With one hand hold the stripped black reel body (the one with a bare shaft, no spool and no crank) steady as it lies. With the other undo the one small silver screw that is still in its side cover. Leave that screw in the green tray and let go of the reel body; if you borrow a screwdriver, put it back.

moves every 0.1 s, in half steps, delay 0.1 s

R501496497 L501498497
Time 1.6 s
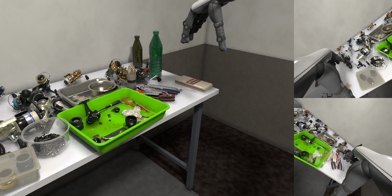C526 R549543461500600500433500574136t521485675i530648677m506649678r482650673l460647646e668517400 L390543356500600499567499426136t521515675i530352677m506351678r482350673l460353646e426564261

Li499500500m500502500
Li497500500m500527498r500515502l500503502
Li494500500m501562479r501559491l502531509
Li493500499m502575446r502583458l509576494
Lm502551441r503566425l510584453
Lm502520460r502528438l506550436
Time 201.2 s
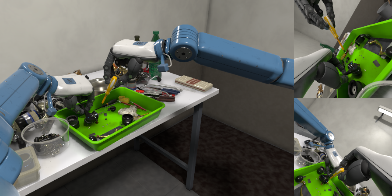C526 R471570437454584529419447524000t521553677i535580678m508565673r486561580l469559572e632560407 L434609452497589546423527443000t522449676i523423678m509436589r485439579l469441572e438547305

R557490512534482504500 L503494493509502506500
R557498519532482505500 L502494492512502507500
R557504524532482505500 L503494493511502505500
R558510528534484504500 L503496493509502506500
R560516532534484504500 L504496492509502506500
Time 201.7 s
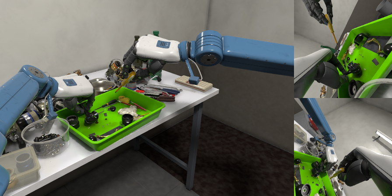C526 R487567443444568547420441489000t521553677i535580678m508565673r486561580l469559572e656548403 L435608452494585552420528446000t523449676i523423678m509436589r485439579l469441572e434551299

R561522536532482505500 L504494492511502505500
R560528539532482505500 L503494493511502505500
R557534538534484504500 L502496496511502505500
R557538541533484502500 L501496497509504506500
R555544545533484502500 L498496501509504506500
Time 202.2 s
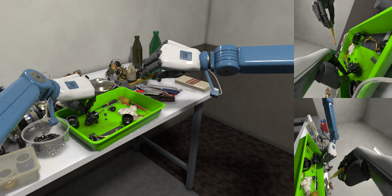C526 R502573454433549556426447459000t521553677i535580678m508565673r486561580l469559572e668538399 L435608452490579560418528450000t523449676i523422678m509436589r485439579l469441572e432555295

R558552546534484504500t507522492 L497494502511502505500
R556560547534482504500 L498496504t502475490
R553566546534484504500 L496498505
R548570545533484502500 L497496507
R543578541530486501500 L496496505
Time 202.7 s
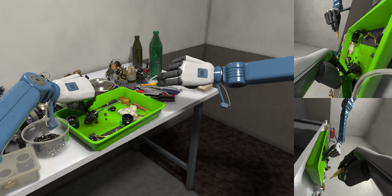C526 R515585466424530557436459435000t521553677i535580678m508565673r486561580l469559572e669539397 L434607454489576564416528453000t523448676i523422678m509436589r485439579l469441572e433557295

R532574534520492501500 L495496503
R520568523 L497496502
R509554513
R506546505
R503534501 L499496496
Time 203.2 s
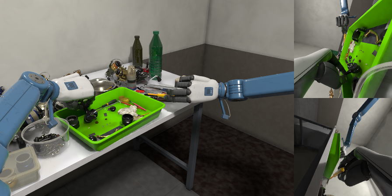C526 R523603474419520555442469425000t521553677i535580678m508565673r486561580l469559572e664549398 L433607456489576564416528453000t523448676i523422678m509436589r485439579l469441572e435556298

R502524499
R499510498
R499502498 L501496497
hold
hold
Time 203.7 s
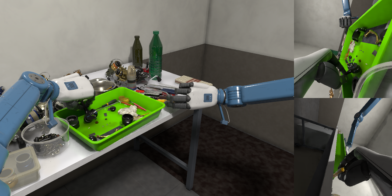C526 R523609474419521555441469426000t521553677i535580678m508565673r486561580l469559572e662552397 L433607456489576564416528453000t523448676i523422678m509436589r485439579l469441572e435556298

hold
R501496497t508522492i495480491
hold
R499494496
hold
hold
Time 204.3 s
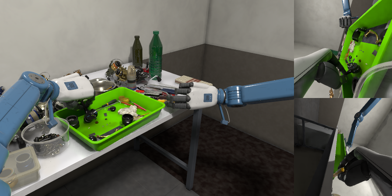C526 R523609474420521555441469426000t522552677i535580678m508565673r486561580l469559572e662552397 L433607456489576564416528453000t523448676i523422678m509436589r485439579l469441572e435556298

Lt501476491i504525489
hold
R501498497
R499504498504500502500
R500508500507500503500
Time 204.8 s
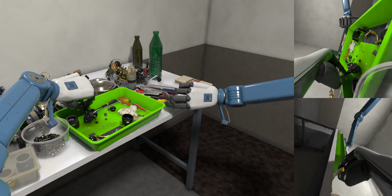C526 R523609474419521556441469426000t522552677i535580678m508565673r486561580l469559572e662552397 L433607456489576564416528453000t522448676i523422678m509436589r485439579l469441572e435556298

R500512500507500503500
R500510500507500503500
R497506499
R498506501504500502500
R500508500504500502500
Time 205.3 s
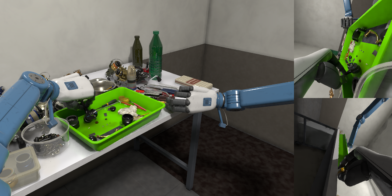C526 R523612475419516556442472424000t522553677i535580678m508565673r486561580l469559572e660556397 L433607456489576564416528453000t522448676i523422678m509436589r485439579l469441572e435556298

R501508497
R502502499
R501502497
R501502497t509523492
R499502498
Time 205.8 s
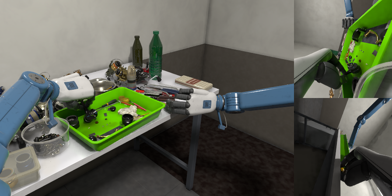C526 R523614475419515556442472423000t522553677i535580678m508565673r486561580l469559572e659558397 L433607456489576564416528453000t522448676i523422678m509436589r485439579l469441572e435556298

R499502498
hold
hold
hold
Rt505514496i496487496
Rt501502499i499498499m500499500 L499498498499500498500
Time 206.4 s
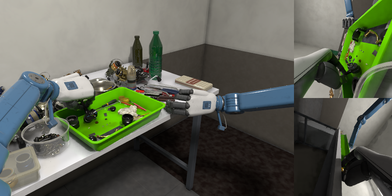C526 R523615475419515556442472423000t522553677i535580678m508565673r486561580l469559572e658558397 L433607456489576564416528453000t522448676i523422678m509436589r485439579l469441572e435556298

R501496497t500499500i501500500m500501500 L499498498498502497500
Rt500501500i501499500m500501500 L501498497498502497500
R501494497t500501500i500499500 L501498497
Ri499500499m500501500 L501498497499500498500t501477492i505526489
R501494497t500497499i499503499m500504500 L498498497498502497500
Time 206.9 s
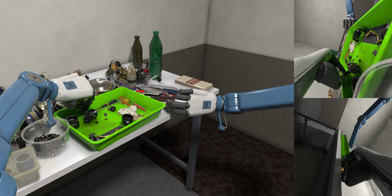C526 R523615475419515556442472423002t522551677i535582679m508566673r486561580l469559572e659558397 L433607456492577563417529453000t523448676i525422678m509436589r485439579l469441572e437555300

R501494497t500493499i500508499m501512502r500499502l501498503 L498500497498502497500
R502494496t500490499i499510499m501519503r500495505l500499505 L498502497496500498500
R507496493t500493500i499507500m500517504r500497508l501496506 L499502496497500499500
R517496486t500498501i499501501m500511503r500499505l501498507
R527496479r500500503l500500504e517486496 L499502496
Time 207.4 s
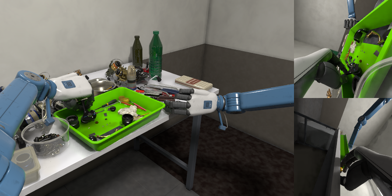C526 R524614474419515556442472424027t521541676i534592678m509588677r486557587l469555580e661557396 L433607456494578562417531453000t523449676i530423678m509436589r485439579l469441572e439553302

R532496473m500502500r500500503l500501504
R534496472t500501500m500501500r500500503 Lt501476491
R529498475r500500503 L499504496
R520496484r500500503l501499501
R510496490r500500503l501499501
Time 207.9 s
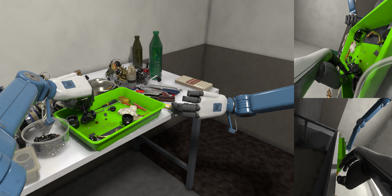C526 R532614468419515557442472424026t521542677i534590678m509590678r486557592l469556584e668552394 L433608456494578562417531453000t523448676i530423678m509436589r485439579l469441572e439553303

Lt502476491
hold
hold
Rt500505500i500495500m500497501
R501498497t500506500i500494500m500496501 L501500494t504476491i498526488
Rt500506500i500493500m500495500
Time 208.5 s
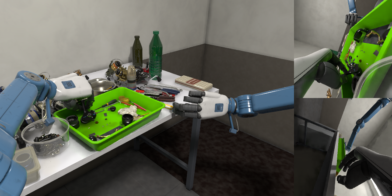C526 R533614468419515556442472423021t522545677i534588679m509588678r486557594l470555585e668551394 L433608456494578562417531453000t523448676i530423678m509436589r485439579l469441572e439553303

Rt500505500i500493500m500494500 L499500496500500500500
Rt500505500i500493500m500494500 Li504524490
Rt500505500i500493500m500494500
Rt500505499i500493499m500494499
Rt500505499m500494499
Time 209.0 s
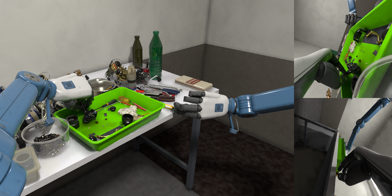C526 R533614468419515556442472423003t522553677i534576679m509579678r486557594l470555585e668551394 L433608456494578562417531453000t522448676i523422678m509436589r485439579l469441572e439553303

Rt500505500
L501496497
Rt500499500
R499496496t500506498i499496499m500496499r500500498l500500499 L502494496
Rt501515494i498492497m499492496r500500496l501501496
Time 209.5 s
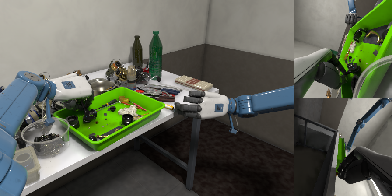C526 R533614468419515556442472423000t522557677i534573678m509574678r486557594l470555584e668551394 L433608456494579562417531453000t522448676i523422678m509436589r485439579l469441572e439553303

Rt502524490i497489495m499489494r500500496
Rt502517494i497492497m499492497r500500496l502501496
Rt501508498i498496499m500496499r500500496l501501496
Rt500499500i499500500m500501500r500501496
Ri501500500r500501496l500500497
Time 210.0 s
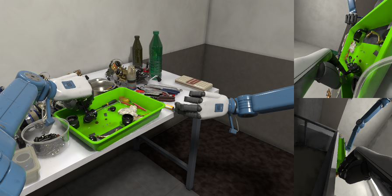C526 R533614467419515556442472423000t521559676i533572678m509572677r486557586l470557578e668551394 L433608456494579562417531453000t522448676i523422678m509436589r485439579l469441572e439553303

Rm499501500r499501497l500501498
Rt500502499r499502499
Ri499499499m500499500r499501501l500500501
hold
R499496498496500501500r500500501
R499496498486500497500l501500501
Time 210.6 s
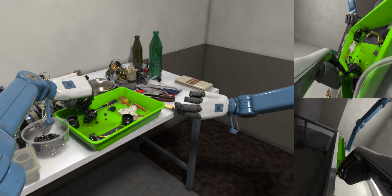C526 R533614467419515556442472423000t522559676i534573678m509572677r486558585l469558577e668551394 L433608456494579562417531453000t522448676i523422678m509436589r485439579l469441572e439553303

R498494501476500497500
R499490503471500496500
R498490504466498496500 Lt505476492i504525489
R497492502463498496500
R497492502465498495500
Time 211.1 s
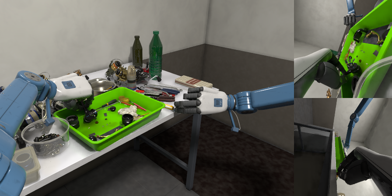C526 R532614468419531550442455433000t521559676i534573677m509572677r486558585l470558578e667548396 L433608456494579562417530453000t522448676i523422678m509436589r485439579l469441572e439553302

R499494503465500495500
R498494504466500496500
R498494504469500497500
R495494503476500497500
R493496504
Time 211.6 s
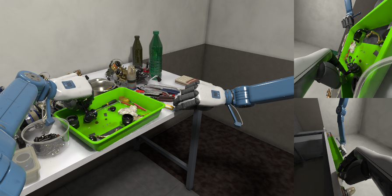C526 R531614469420548536440438450000t521559676i534573677m509572677r486558585l470558578e665546398 L433608456494579562417530453000t522448676i523422678m509436589r485439579l469441572e439553302

R489496505497500499500
R489498505
R486496507
R482496510
R480496509
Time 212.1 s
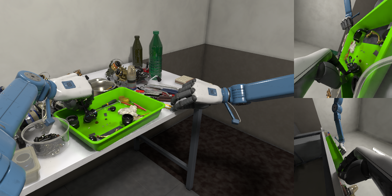C526 R528614472420550535440437452000t522559676i534573677m509572677r486558585l470558578e661548399 L433608456494579562417530453000t522448676i523422678m509436589r485439579l469441572e439553302

R480498509
R481496511
R484496508
R489496505
R494496502
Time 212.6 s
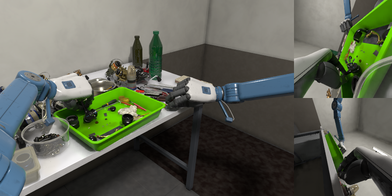C526 R523614475420550535440437452000t521559676i534573677m509572677r486558585l470558578e657551401 L433608456494579562417531453000t522448676i523422678m509436589r485439579l469441572e439553302

hold
hold
R494496499501498502500
R489496502501496502500
R483498504500494500500
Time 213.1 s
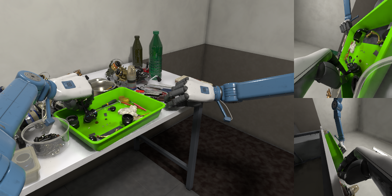C526 R522614475420549534441437450000t522559676i534573677m509572677r486558585l470558578e655552402 L433608456494578562417531453000t522448676i523422678m509436589r485439579l469441572e439553302

R481498508499492498500
R480496509502492499500
R477496509502492499500
R477496509
R478496507500498500500
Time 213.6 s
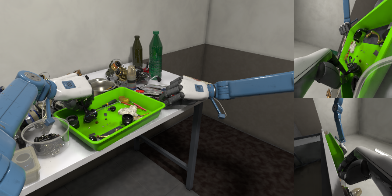C526 R516614478418549528444437446000t522559676i534573677m509572677r486558585l470558578e648554404 L433608456494578562417531453000t522448676i523422678m509436589r485439579l469441572e439553302

R486496507
R491498504500500500500
R494498499
R498496497
Lt504477492i505526489
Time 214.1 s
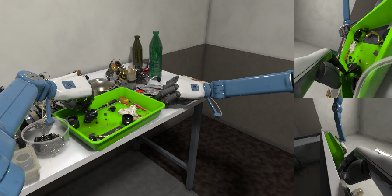C526 R513614480417549528444437446000t522559676i534573677m509572677r486558585l470558578e643555406 L433608456494578562417531453000t522448676i523422678m509436589r485439579l469441572e439553302

hold
hold
R503494498
R509488496
R514478493
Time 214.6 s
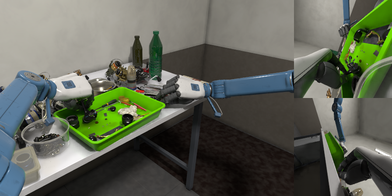C526 R514613479418549528444437446000t521559676i534573677m509572677r486558585l470558578e644554405 L433608456494578562417531453000t523448676i527422678m509436589r485439579l469441572e439553302

R518468490
R515462490496504498500
R510458490488512493500
R503454491482518491500
R500452493477520491500e530458499
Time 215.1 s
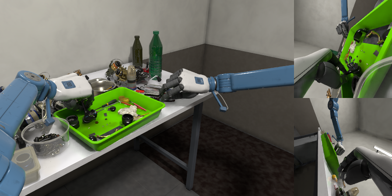C526 R517606478421554530439436454000t521559676i534573677m509572677r486558585l470558578e652549404 L433608456494578562417531453000t523448676i527422678m509436589r485439579l469441572e439553302

R496452493477522491500
R493452493476524490500
R489454491478522489500
R484454491478522489500
R480456492477522491500
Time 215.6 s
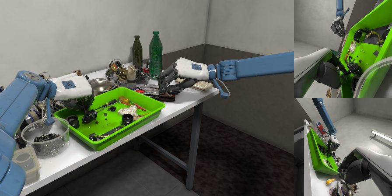C526 R516595477434568531426435482000t521559676i534573677m509572677r486558585l470558578e661537403 L433608456494578562417531453000t523448676i527422678m509436589r485439579l469441572e439553302

R477458491479524490500
R477466491482520491500
R483472492486514493500
R487480495489510495500
R486482493492510496500 Lt504477492i501527488
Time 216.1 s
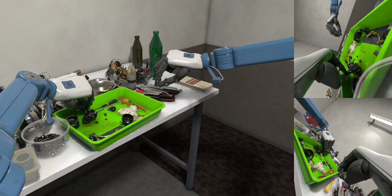C526 R511588475445578529420441508000t521559676i534573677m509572677r486558585l470558578e661526406 L433608456494578562417531453000t523448676i527422678m509436589r485439579l469441572e439553302

R486484493492510496500
R486484493491510494500
R486488493491508494500 Lt503476491i495527487
R485488496492508496500
R485490496492508496500 Lt505476491
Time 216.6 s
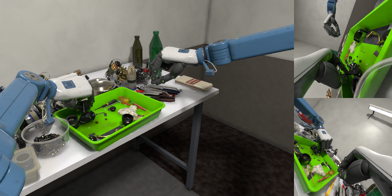C526 R508585474450583526419445521000t521559676i534573677m509572677r486558585l470558578e656514409 L433608456494579562417531453000t522449676i527423678m509436589r485439579l469441572e439553302

R486490493492508496500 Lt508475491i501525488
R491490494495506496500
R497494495498504497500 Li504523490
hold
hold
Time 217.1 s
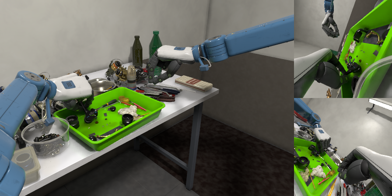C526 R506584473454585525419448527000t521559676i534573677m509572677r486558585l470558578e653507411 L433608456494578562417530453000t524449676i523423678m509436589r485439579l469441572e439553302

hold
Rt500500501i500502501m500498499 Lt505475491
Rt499485504i501518505m499493492r500500501
Rt499464505i498546505m498482465r500500503l501499502
Rt499448502i490561499m499486442r500498504l500499502
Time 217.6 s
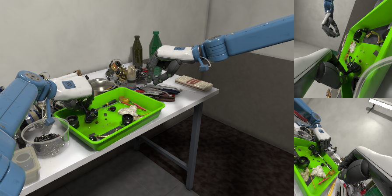C526 R506584474454585525419448527006t521549679i535586682m508566670r486558586l470557578e653507411 L433608456494578562417530453000t524449676i523423678m509436589r485439579l469441572e439553302

Rt501447497i488549495m501499448r500498505l500499502
Rt501464495i491528494r500499504l500500502
Rt501480495i496511496m501503492r500500503l500500502
Rt500492498m501502495r500501502l500500502
Rm501502496l500500502
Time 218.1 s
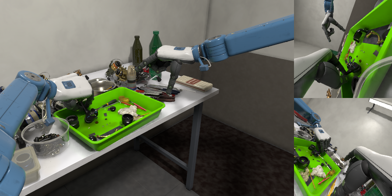C526 R506584474454585525419448527097t522485675i522648676m509560608r486557593l469556582e653507411 L433608456494578562417530453000t524449676i523423678m509436589r485439579l469441572e439553302

Rm500502497l501500502 Lt504475491
Rr500500501
Rl501499501
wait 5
Lt503475491i505524489
hold
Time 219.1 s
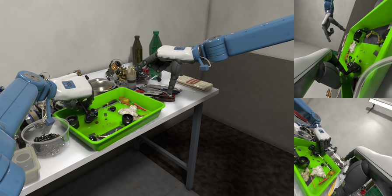C526 R506584474454585525419448527100t521484675i522649676m509562605r486557594l470555584e653507411 L433608456494578562417531453000t524449676i523423678m509436589r485439579l469441572e439553302

hold
Li494525488
Lt501482493i494514494
Li495515493
Lt502504503i494493503m500502517r500504515l501504512
